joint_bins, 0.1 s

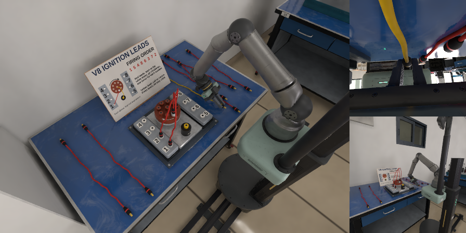R joints -5 52 2 106 -3 76 1, 352 33 833, -80 -12 -59, 15 -99 0, 15. Torso joints 526. Base. Camera 12 725 1768, 41 -39 -82, -69 -72 0

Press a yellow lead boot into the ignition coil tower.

132 111 126 144 130 120 128 0 128 128 128 128
